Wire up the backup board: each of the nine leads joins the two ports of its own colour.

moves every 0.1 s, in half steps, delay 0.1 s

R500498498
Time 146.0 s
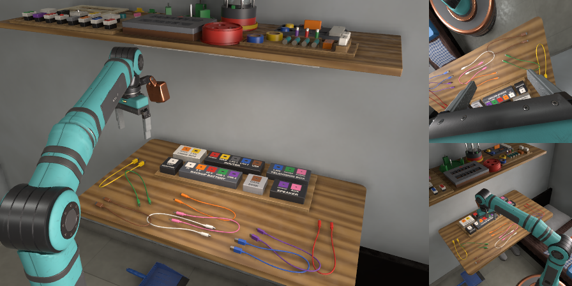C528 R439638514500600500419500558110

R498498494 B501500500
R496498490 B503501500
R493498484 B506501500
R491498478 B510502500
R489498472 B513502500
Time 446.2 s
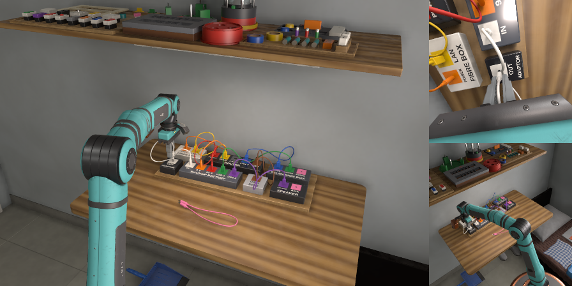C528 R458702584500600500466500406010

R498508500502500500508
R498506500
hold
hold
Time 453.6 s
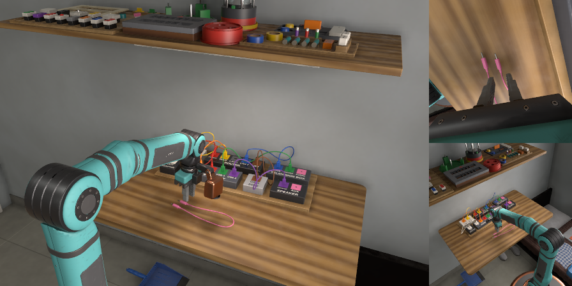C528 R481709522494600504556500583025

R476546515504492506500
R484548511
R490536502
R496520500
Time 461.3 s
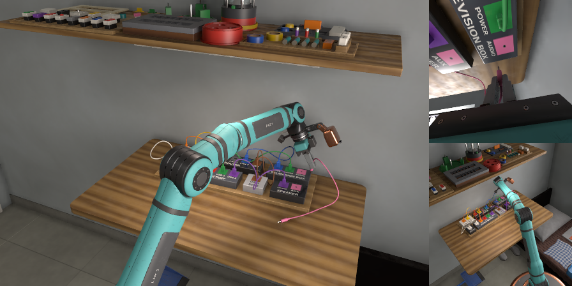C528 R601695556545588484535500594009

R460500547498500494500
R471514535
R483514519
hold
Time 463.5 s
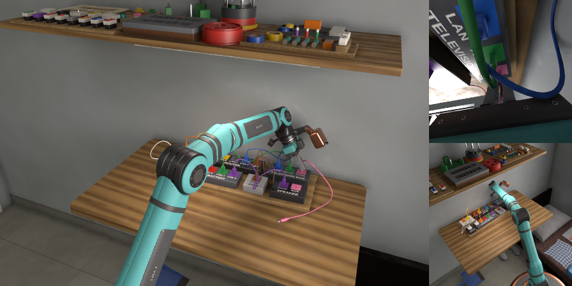C528 R595703564548586482535500594009

hold
R500496498500500498510
R500496498500500498509
hold
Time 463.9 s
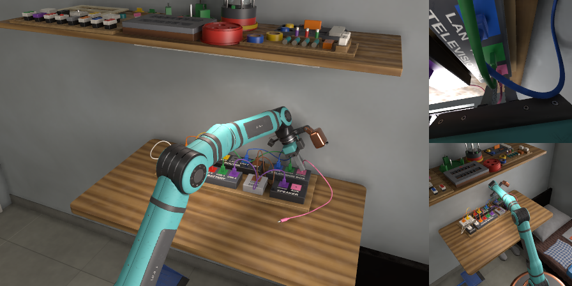C528 R595703564549585482535500594019

hold
R496492498
R490474500
R484450505502500502500
R478414507504500510500
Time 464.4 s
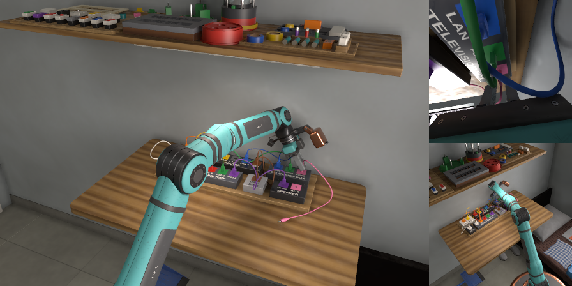C528 R595702564549585482535500594018

R476386507507500520500
R474364507509500528500
R474354503511498532507
R470364489511492534500
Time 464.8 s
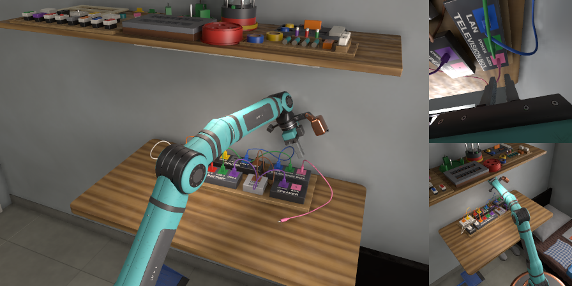C528 R591683565540591485535500594018

R465382467511486534500
R460416429509474532500
R452448396507462528500
R447476370505452526500
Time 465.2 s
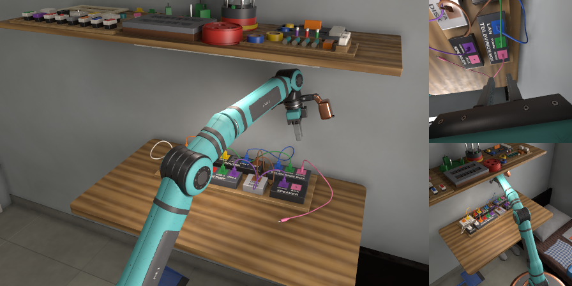C528 R585665559523597494526500597025

R445490356503448526500
R445498354501448526500
R445504356499448524500
R449508362499450520500
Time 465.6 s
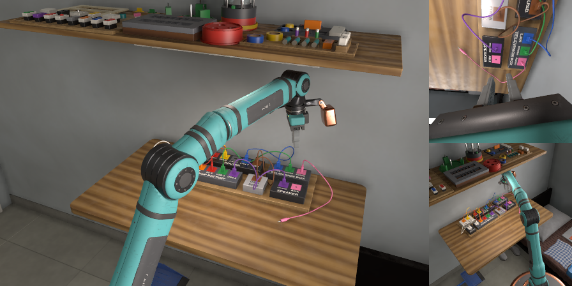C528 R577664539511599500500500600025

R454512374499454516500
R463514401498464510500
R472514429498474506500
R478516451498482502500
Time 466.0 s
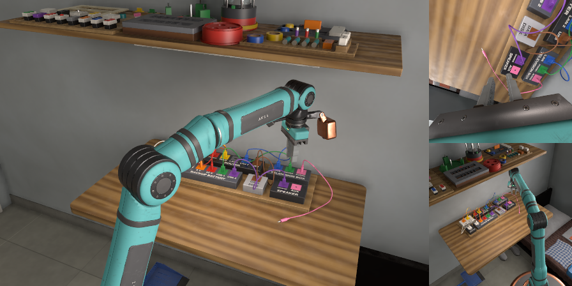C528 R570666518501600501474499596025

R482522457498484502500
R480546449498482502500
R476576437496478506500
R476610439494478510500
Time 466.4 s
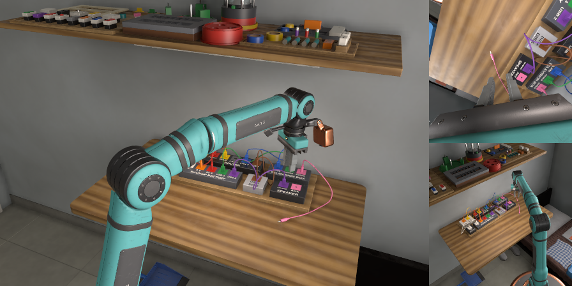C528 R567670510499600500463500593025

R478630449494482512500
R483640467494488512500
R485636476494492508500
R487612484
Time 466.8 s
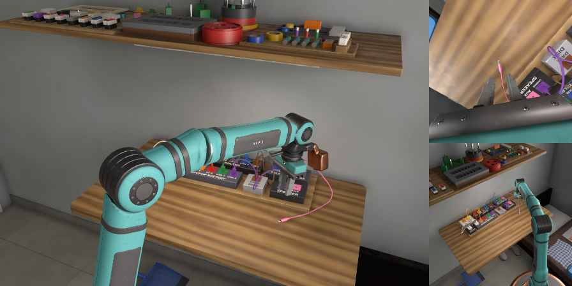C528 R564690501493600497453500588025

R490584490498498502500
R494546494
R496520496
hold
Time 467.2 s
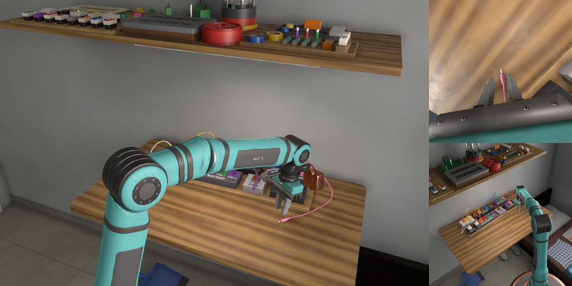C528 R562707499491599495452500588025

hold
hold
R494518502498506502500
R492538502496512506500
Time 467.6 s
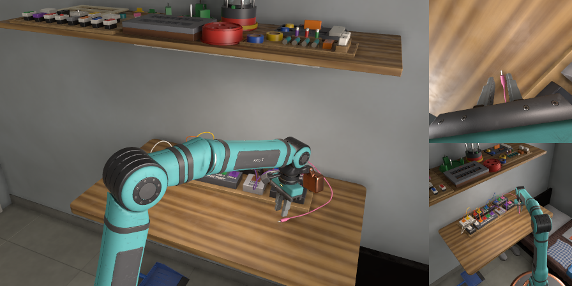C528 R562707499491599495452500588025

R490552502
R492550500498508504500
R498538500
R506526504
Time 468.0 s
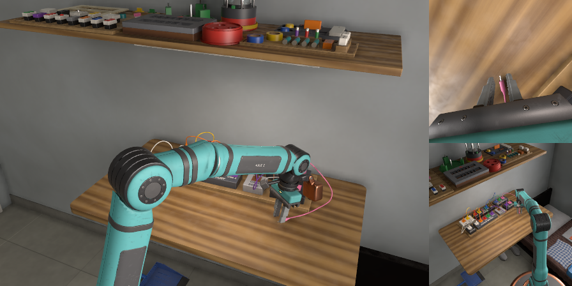C528 R561716499488599494457500590025

R516514509
R524506513
R531500515
R531498515
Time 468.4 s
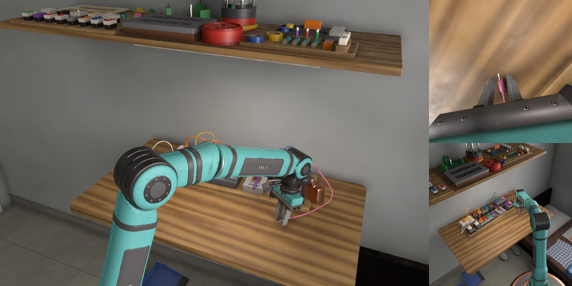C528 R564718501487599494457500590025

R522496509
hold
R502496502
hold
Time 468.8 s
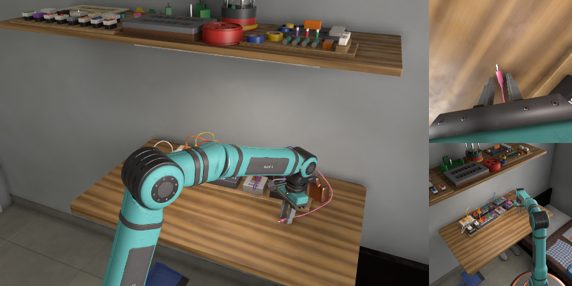C528 R568718502487599494457500590025

R498498500500500500475
R498498500
hold
hold
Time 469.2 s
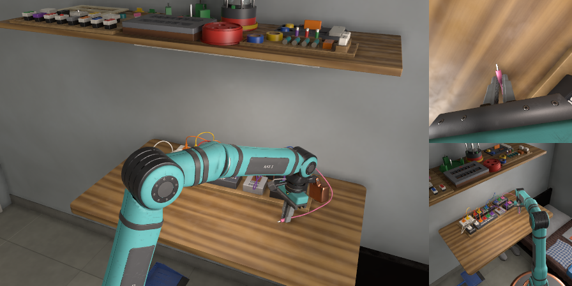C528 R568718503487599494457500590009

R498488500
R498470500
R498456500
R496450498
R496460498
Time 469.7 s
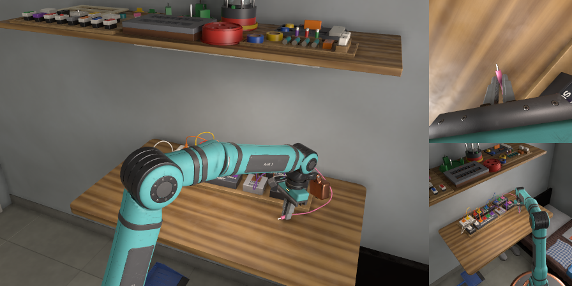C528 R568714503487599494457500590009

hold
R498488500
hold
hold
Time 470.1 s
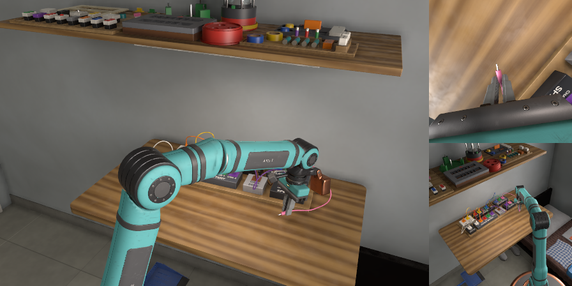C528 R568710503487599494457500590009

hold
R506474502502506496506
R516450507504512492500
R537418517506526486500
R555406526507536480500
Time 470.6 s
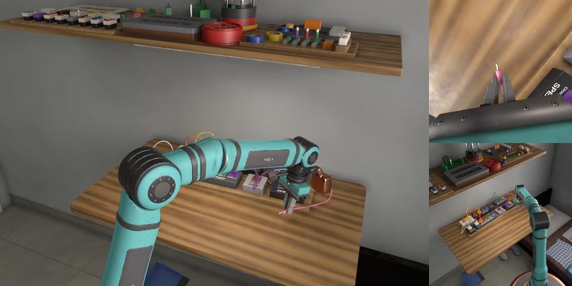C528 R569707503489599495459500591009

R567418530507542478500
R567444530505542478500
R553472524503534484500
R539488519502526488500
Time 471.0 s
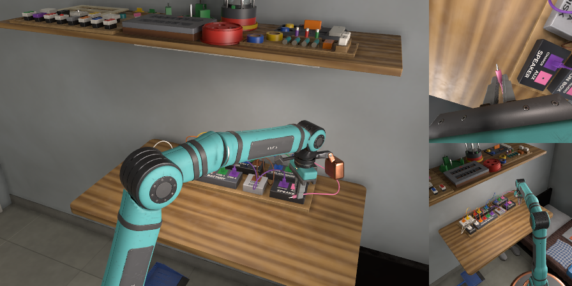C528 R579694507499600500480500598009

R537494517502524488500
R545496520501530484500
R561502528499540478500
R571508534499546474500
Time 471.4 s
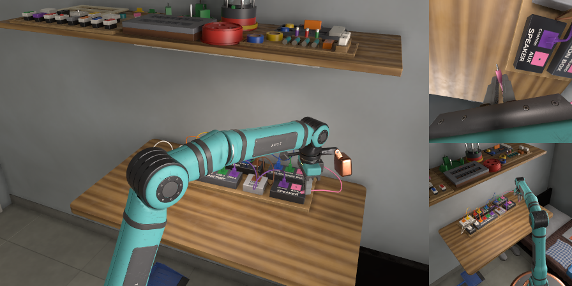C528 R587693511508600500498500600009

R565510530497542474500
R551508522497532478500
R535508515497524482500
R524510513495520482500
